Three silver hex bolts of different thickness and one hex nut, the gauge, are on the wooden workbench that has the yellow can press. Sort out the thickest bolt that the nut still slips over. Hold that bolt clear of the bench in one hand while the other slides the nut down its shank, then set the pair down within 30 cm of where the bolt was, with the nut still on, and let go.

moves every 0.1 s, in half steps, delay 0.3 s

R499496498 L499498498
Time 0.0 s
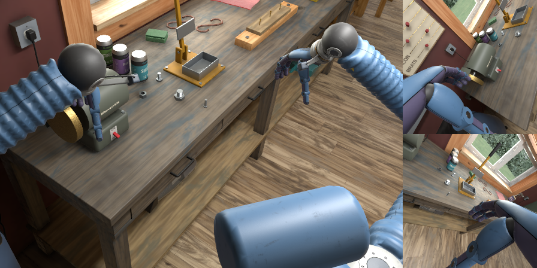C543 R582672487500600500456500590116t515473639i523611642m506611642r489611637e691687439 L446657426500600500544500410116t515527639i523389642m506389642r490388637e373646323

hold
Rr500488501
Rr499450491 L499496496
Ri501500500r500428464
Rr502442437
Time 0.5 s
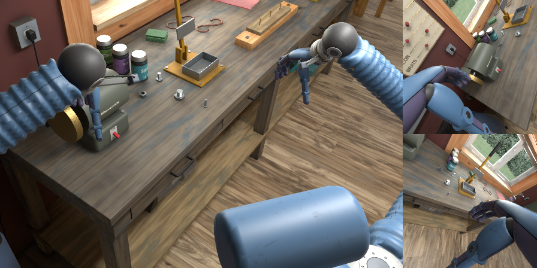C543 R582671488500600500456500590116t515473639i523611642m506611642r489611638e691687439 L446657426500600500544500410116t515527639i523389642m506389642r490388637e373646323

Rr502474447
hold
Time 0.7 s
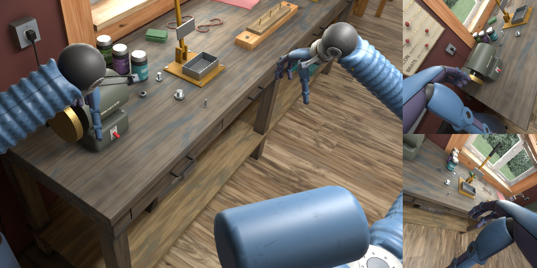C543 R582672488500600500456500590116t515473639i523611642m506611642r489573633e691687439 L446657426500600500544500410116t515527639i523389642m506389642r490388637e373646323

Rr501500493
Rr500500498
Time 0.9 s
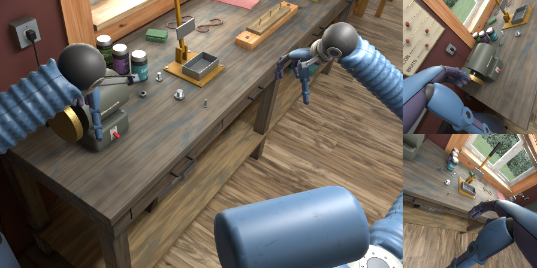C543 R582671488500600500456500590116t515473639i524611642m506611642r490532585e691687439 L446657426500600500544500410116t515527639i523389642m506389642r490388637e373646323

R491498503t500503501i500496500m500496500 L498498499501500498500
R477502514502502501500t500506502i500493500m500493500 L499498502504498495500
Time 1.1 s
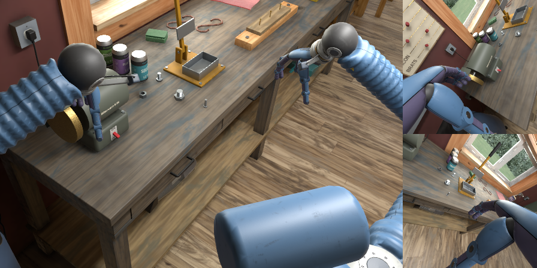C543 R582671488500600500456500590116t515473639i524611642m506611642r491531572e691687439 L446657426500600500544500410116t515527639i523389642m506389642r490388637e373646323

R455508532504502501500t500509502i500491500m500490500 L502498507505496491500
R435512549506504502500t500511502i500490500m500490500 L503498511506496487500
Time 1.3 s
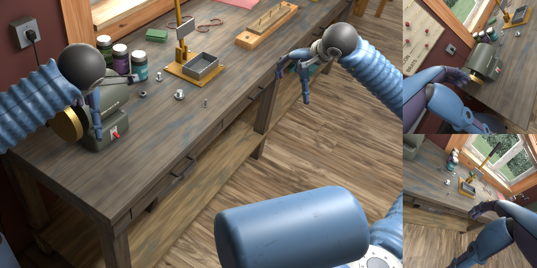C543 R581671488500600500456500590116t515473639i524610642m506611642r491531571e691687439 L446657426500600500544500410116t515527639i523389642m506389642r490388637e373646323

R421516562506504502500t500510503i500490500m500490500 L504498514507496485500
R413518565506504502500t500510502i500490500m500490500 L504498514507494485500
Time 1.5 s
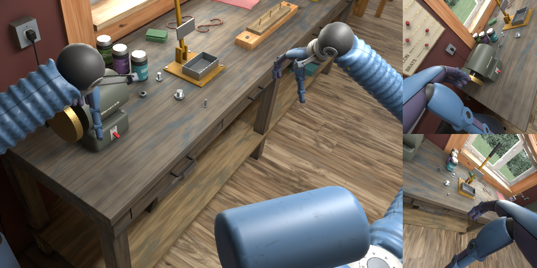C543 R578672490500600500456499590113t515477640i524605642m506605642r491531571e689687441 L447657427502600501545500411116t515527639i523389642m506389642r490388637e373647323

R413518567506504502500t500511500i500490500m500489500 L506498514507494485500
R414518568506506502500t500511499i500489500m500489500 L508498515507496485500
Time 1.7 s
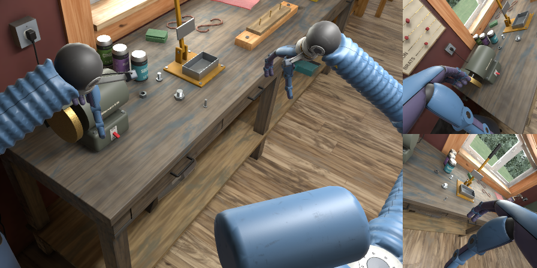C543 R571674496499600502458498591100t515484641i524598642m506598642r491531571e683688446 L447657429507600503546499411116t515527639i523389642m506389642r490388637e373648323

R414520568508506502500i500489500m500489500 L506498514508496486500
R413520567508504502500t500502500i500490500m500490500 L506498514508494486500
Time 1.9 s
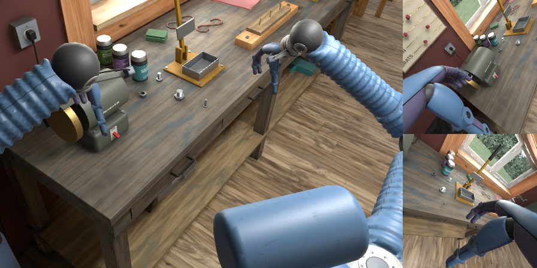C543 R562676504498600504459496591085t515492645i524591642m506592642r491531571e676689452 L448657431512599505548499413116t515527639i523389642m506389642r490388637e373649323

R414520568508504502500t500503497i500495500m500495500 L506500514507494483500
R414522568508504502500t500504499i500495500m500495500 L505500516507494483500
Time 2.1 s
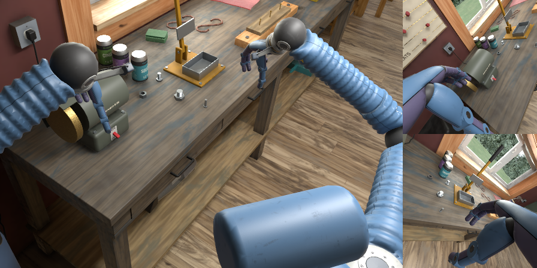C543 R555678510498600505460495592074t515497643i524586642m506586642r491531571e667690457 L449657432516598507549498413116t515527639i523389642m506389642r490388637e372651324

R414522568508504502500t500505500i500496500m500496500 L505498516507494485500
R414524568508504502500t500507501 L507498517507496485500e497512503
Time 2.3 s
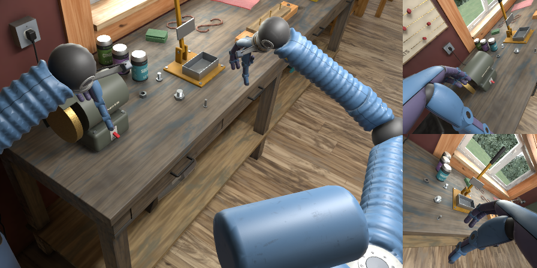C543 R544681519497600507462492592065t515498644i524578642m506578642r491531571e659691461 L450657435522597511551498414116t515527639i523389642m506389642r490388637e372652324

R414524568508506502500t500504500 L507500517507496485500
R414526568508506502500t500505501 L506498514508494486500
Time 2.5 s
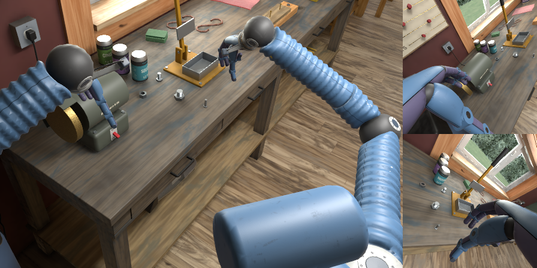C543 R535684527497600509464490593060t515500643i524575642m506575642r491531571e650692465 L451657437528595514553497415116t515527639i523389642m506389642r490388637e371654325

R416526569508504502500i500498500m500498500 L508498515508494486500
R418528569508504502500t500512502i499494499m500494498r500501497 L508498515507494485500
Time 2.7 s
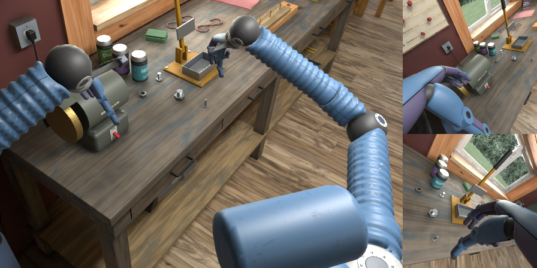C543 R525687534496599511465488593054t515505643i524573642m506573642r491531571e642693468 L452657439533593516554496416116t515527639i523389642m506389642r490388637e371655325

R418530569508504502500t500502500i500501500m501500500r501500500 L507500517507496485500
R418534569508504502500i500502500r500500501 L507500517507496485500
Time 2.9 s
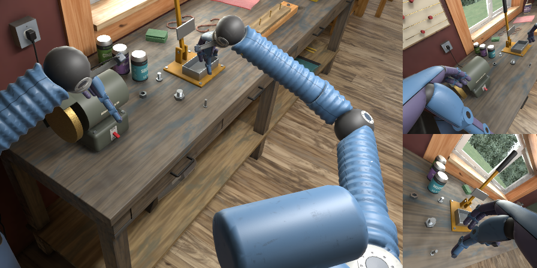C543 R516690542496599513467487593051t515507644i524573642m506573642r491531571e633693470 L453657441537591520556496417116t515527639i523389642m506389642r490388637e371656325

R421538568508504502500 L507500517508494486500
R421540566508504502500m500501500 L510498516508494486500
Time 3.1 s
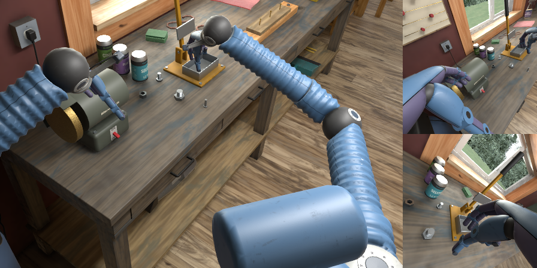C543 R507694549496599515468485594041t515513645i523569642m506569641r491532569e624694472 L454657444541588522557494418116t515527639i523389642m506389642r490388637e371657325

R424544565507506504500 L510500516507496485500
R428550566507506504500 L509500517507496483500
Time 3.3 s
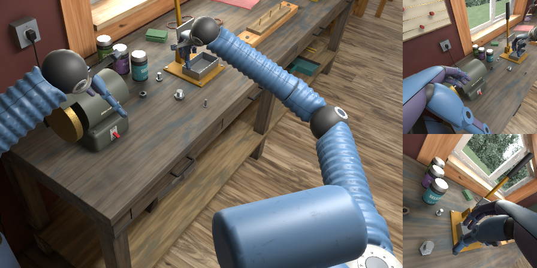C543 R499698557496598517470483594047t515511644i524572642m507572642r491531571e614694473 L455658446545585525558493419116t515527639i523389642m506389642r490388637e370659326

R441556557508504502500 L508500515507494483500
R456556543508504502500 L507500512507494485500
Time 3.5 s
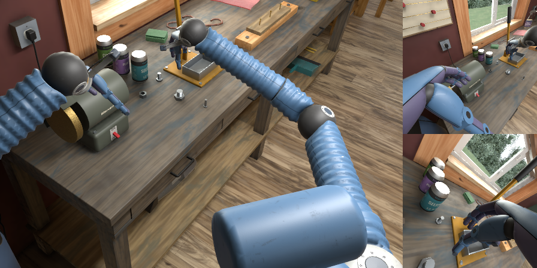C543 R492701562496598518471481594048t515510644i524573642m507573642r491531571e605694474 L455658447548583528559493420116t515527639i523389642m506389642r490388637e370661326

R475544526508504502500e456528495 L508498509505496489500
R492532514 L507496504505498491500e499510502
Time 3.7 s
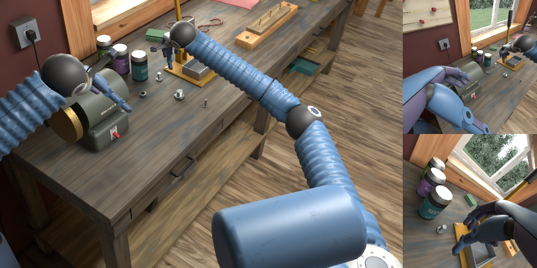C543 R482708571495598520474479594048t515510644i524573642m507573642r491531571e595695474 L456658450554578531560491421116t515527639i523389642m506389642r490388637e370663327

R498518506 L506496502504498495500e498508499
Le500500500
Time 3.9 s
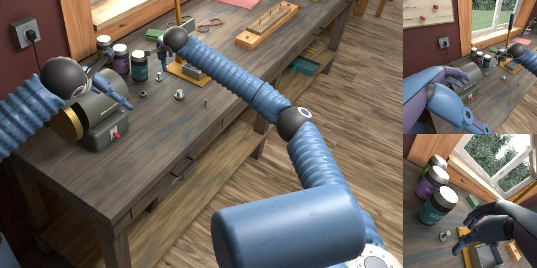C543 R478714575495597523475477594048t515510644i524573642m507573642r491531571e589696473 L457658452557575534561489422116t515527639i523389642m506389642r490388637e369664327

hold
L502498499
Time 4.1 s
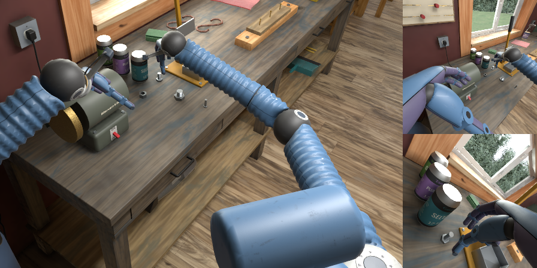C543 R477718576495597524475475594048t515510644i524573642m507573642r491531571e587699473 L457658452559573536561489422116t515527639i523389642m506389642r490388637e369665327

hold
hold
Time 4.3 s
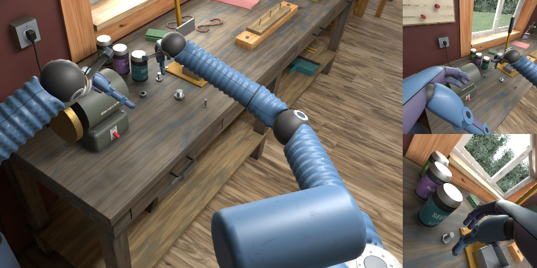C543 R477718576494597524475475594048t515510644i524573642m507573642r491531571e586699473 L458658452559572536562489422116t515527639i523389642m506389642r490388637e369665326

hold
R505494497 L505494497
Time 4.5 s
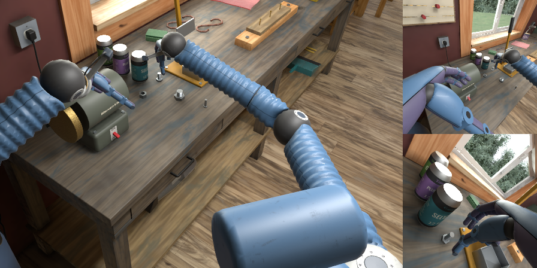C543 R477718576494597524475475594048t515510644i524573642m507573642r491531571e586699473 L457658452559572536562489422116t515527639i523389642m506389642r490388637e369665326

R507492498 L507492498
hold
